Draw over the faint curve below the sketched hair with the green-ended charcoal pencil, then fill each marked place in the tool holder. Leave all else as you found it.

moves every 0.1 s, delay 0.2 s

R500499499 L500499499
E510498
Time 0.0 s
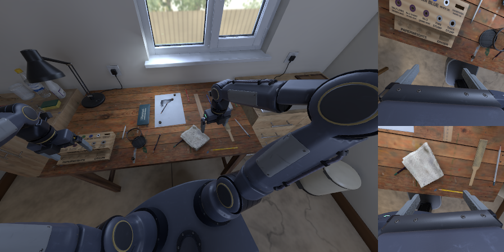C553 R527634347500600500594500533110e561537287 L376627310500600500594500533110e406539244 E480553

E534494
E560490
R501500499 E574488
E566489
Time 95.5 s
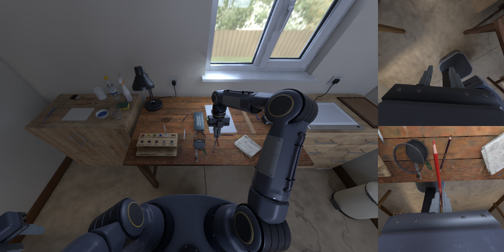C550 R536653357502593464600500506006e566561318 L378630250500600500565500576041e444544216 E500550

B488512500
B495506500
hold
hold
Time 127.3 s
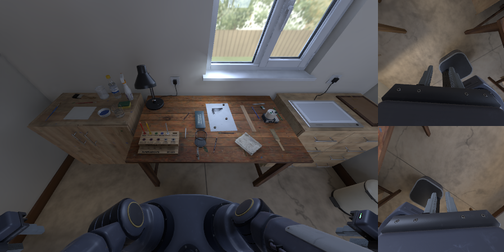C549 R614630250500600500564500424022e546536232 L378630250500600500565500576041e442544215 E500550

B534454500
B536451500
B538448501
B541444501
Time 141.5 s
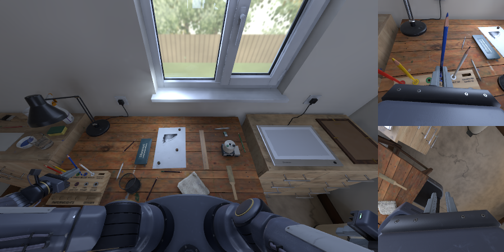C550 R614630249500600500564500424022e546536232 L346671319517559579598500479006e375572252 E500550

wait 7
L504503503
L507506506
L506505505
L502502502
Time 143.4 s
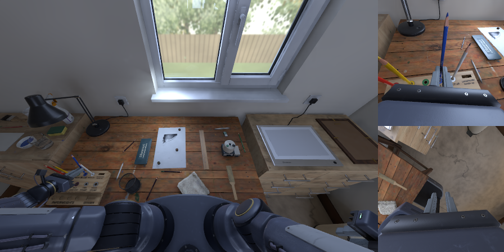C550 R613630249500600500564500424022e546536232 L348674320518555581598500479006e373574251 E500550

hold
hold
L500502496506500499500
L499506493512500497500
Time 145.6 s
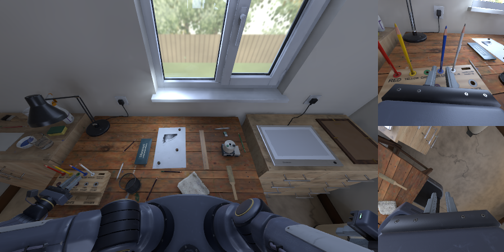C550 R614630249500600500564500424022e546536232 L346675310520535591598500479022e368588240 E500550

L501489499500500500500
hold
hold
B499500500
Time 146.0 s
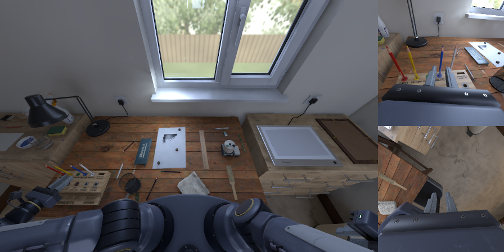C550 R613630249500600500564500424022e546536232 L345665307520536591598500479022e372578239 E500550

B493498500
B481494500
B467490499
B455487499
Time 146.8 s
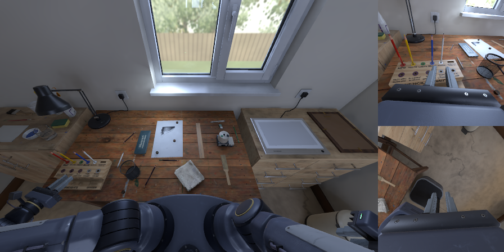C550 R614630249500600500564500424022e545536235 L345665307520536591598500479022e372578242 E500550

B450486499
B460488500
B471492500
B485496500
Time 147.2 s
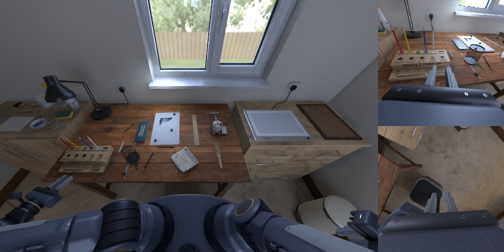C549 R613630250500600501564500424022e545536235 L345665308520535591598500479022e371579242 E500550

hold
hold
hold
hold
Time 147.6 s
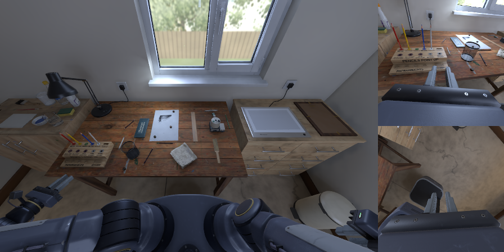C550 R614630250500600500564500424022e546536232 L345665308520535591598500479022e372579240 E500550

hold
hold
hold
L526500510495510502507
L551500519490519503514
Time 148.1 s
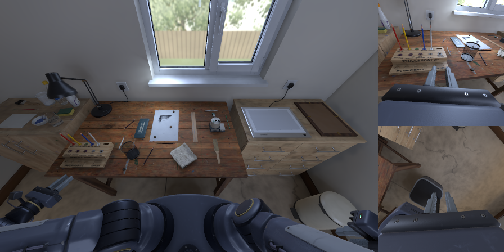C550 R614630249500600500564500424022e546536232 L345665308520535591598500479022e372578239 E500550

L560499523488523504500
L560499522489524505521
L559500521490523506500
L559500521490523507505
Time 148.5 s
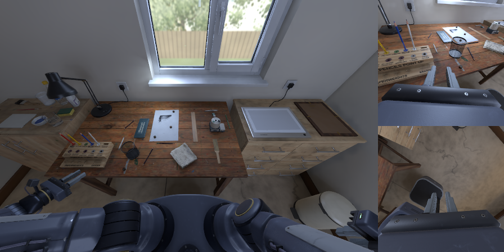C550 R613630249500600500564500424022e546536232 L362666314538546580590500457033e375571247 E500550

L558499520490524509500
L558500519490524510500
L557502516491524510500
L558503514492524511500
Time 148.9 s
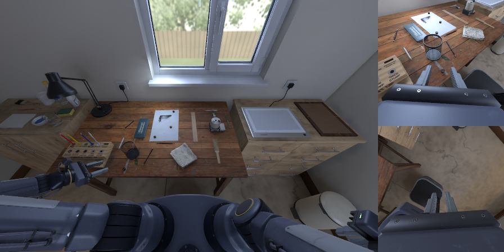C550 R613630249500600500564500424022e546536232 L387666323556562555570500429048e381563259 E500550

L556504512493523513500
L557504511494524514500
L557504511495524514500
L554503512497524514500
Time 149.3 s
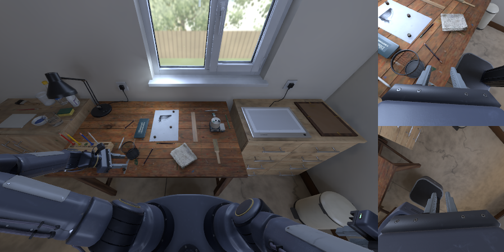C550 R613630249500600500564500424022e546536232 L409667328559575530545500411048e388557271 E500550

L555503513498524515500
L556504513499524515500
L556503513501524515500
L555503514502524515500
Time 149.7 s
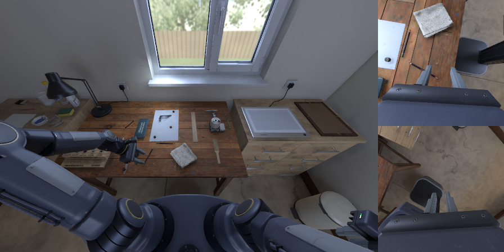C550 R613630249500600500564500424022e546536232 L435669334545589503506500400048e397555286 E500550

L555503515504525515500
L554502516505524514500
L554502516506524514500
L553502516508523513500
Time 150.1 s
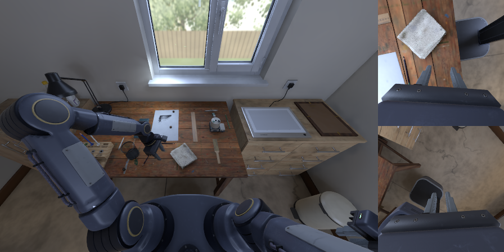C550 R613630249500600500564500424022e546536231 L459671340522597492470500405048e415554304 E500550

L554502517509524512500
L556502517510524511500
L556502518511524511500
L556501518512524510500
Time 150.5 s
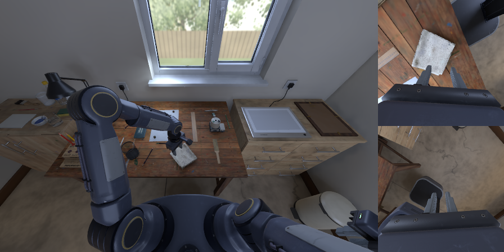C550 R613630249500600500564500424022e545536231 L482672347501600499438500421048e440556315 E500550

L555502515513524508500
L556504512514524508500
L559506510516524507500
L558507507517523505500
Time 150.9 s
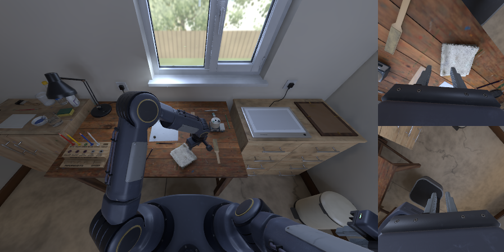C550 R613630249500600500564500424022e545536231 L506673355488598518415500448048e464561316 E500550

L556508506517523503500
L551508507516521502500
L537511509512515501500
L520513509507509500500
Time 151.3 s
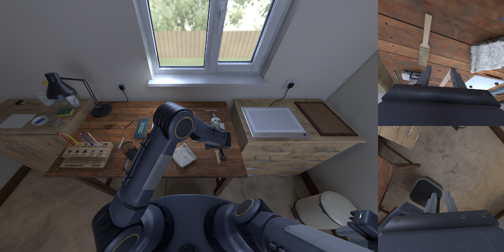C550 R613630249500600500564500424022e545536232 L532677358491589545402500481048e487568310 E500550

L509510508
L504505505502502499500
L501502502
L500501500
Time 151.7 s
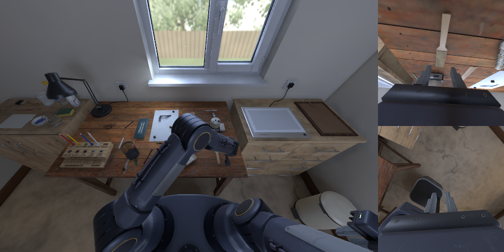C550 R613630249500600500564500424022e545536231 L544682362498583556400500497048e497575307 E500550

hold
hold
hold
hold
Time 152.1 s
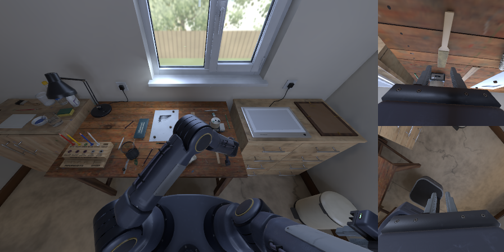C550 R613630249500600500564500424022e545536231 L544683363499582557400500498048e498576307 E500550

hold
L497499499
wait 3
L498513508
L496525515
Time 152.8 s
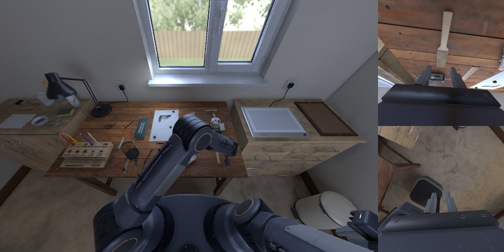C550 R613630249500600500564500424022e545536231 L544683363499582557400500498048e498575307 E500550

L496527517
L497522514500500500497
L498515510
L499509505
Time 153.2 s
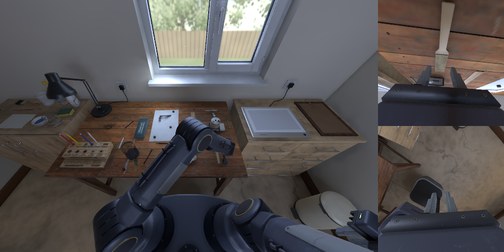C550 R613630249500600500564500424022e545536231 L543691368499582557400500498048e499583310 E500550

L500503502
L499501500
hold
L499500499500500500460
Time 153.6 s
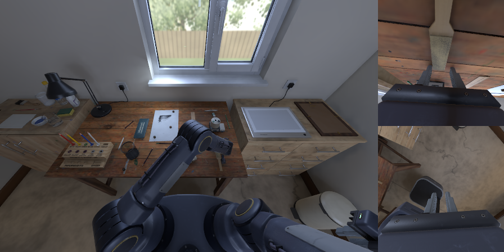C550 R613630249500600500564500424022e545536231 L543696371499582557400500498045e500587312 E500550

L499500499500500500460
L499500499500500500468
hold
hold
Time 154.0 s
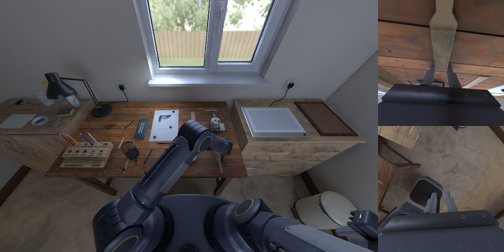C550 R613630249500600500564500424022e545536231 L543696371499582557400500498032e500588312 E500550

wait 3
L498487497
L496475494499499500500
L491466484496498500500
L484464473493496500500
L479463463491494499500
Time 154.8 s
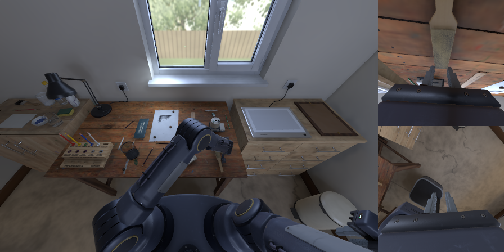C550 R613630249500600500564500424022e545536231 L542691370498582557400500497031e498583312 E500550

L475464455489493499500
L473465452488493499500
L473466453487493499500
L471466454487492498500
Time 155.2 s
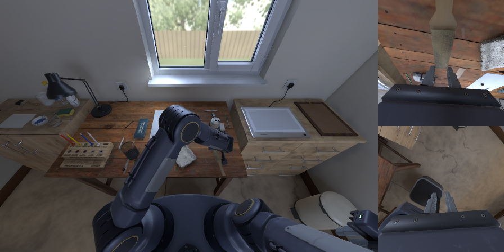C550 R613630249500600500564500424022e545536231 L534676355496589546401500490031e487566308 E500550

L469468456488491498500
L461475465488486498500
L452481474488480497500
L445487485489475495500
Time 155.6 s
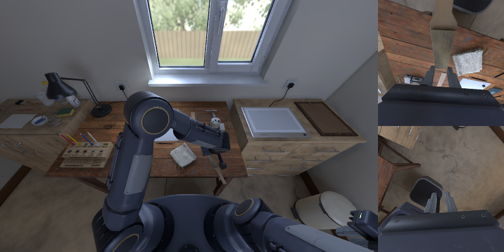C550 R613630249500600500564500424022e545536232 L522662336494595529402500479031e470552304 E500550

L440491491489471494500
L438493493490470494500
L439493494491470493500
L439493494492471492500
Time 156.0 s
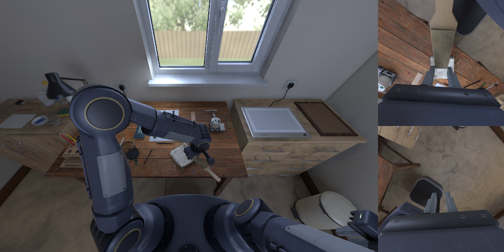C550 R613630249500600500564500424022e545536232 L503656329494599513413501451031e449545300 E500550

L439493495492471491500
L441493495494471491500
L442493495495471491500
L442492496496471490500
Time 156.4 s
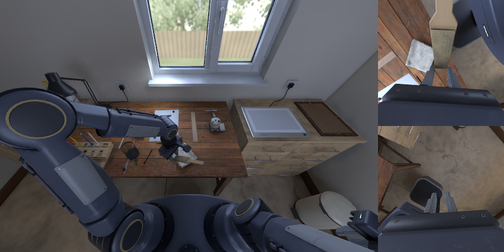C550 R613630249500600500564500424022e546536232 L473652327505600497447501415031e427541289 E500550

L441492497498471489500
L441492498499471489500
L441492499500471489500
L443495502501472490500
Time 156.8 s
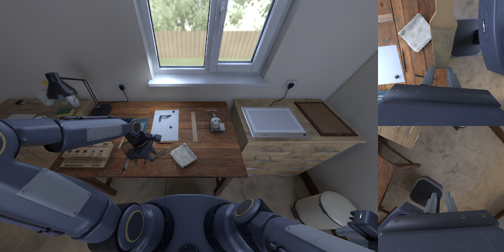C550 R613630249500600500564500424022e546536232 L448649325522597498488500401031e416539272 E500550

L442498507502471491500
L445504516503471493500
L446510523503472495500
L445515528503471496500
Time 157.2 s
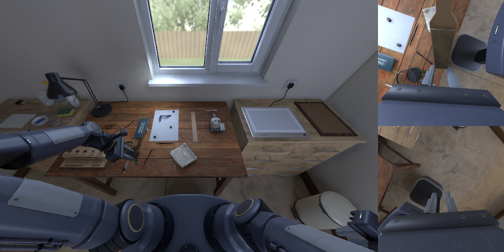C550 R613630249500600500564500424022e546536232 L423647327536593512532500405031e414539264 E500550

L445516530503471497500
L447516530503472498500
L445516531504471498500e483517528
L447516530504471498500
